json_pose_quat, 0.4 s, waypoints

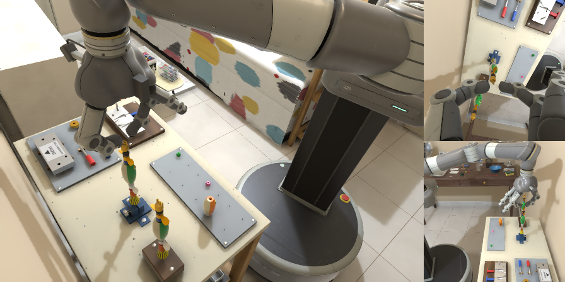R 650 -309 241, 0 0 -100, -100 1 0, 16, tips 0 -21 158, 30 119 162, 0 18 160, -30 122 159. Base. Camera 888 1 623, -62 -34 -71, -56 82 9
{"arm": {"position": [0.650, -0.309, 0.241], "rotation": [0.003, -0.704, 0.710, 0.001], "gripper": 0.016, "thumb": [0.000, -0.021, 0.158], "index": [0.030, 0.119, 0.162], "middle": [0.000, 0.018, 0.160], "ring": [-0.030, 0.122, 0.159]}, "base": [0.000, 0.000, 0.000]}

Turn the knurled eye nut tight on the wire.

{"arm": {"position": [0.650, -0.310, 0.241], "rotation": [0.001, -0.947, 0.322, -0.001], "gripper": 0.017, "thumb": [0.000, -0.022, 0.158], "index": [0.030, 0.125, 0.157], "ring": [-0.030, 0.125, 0.157]}}
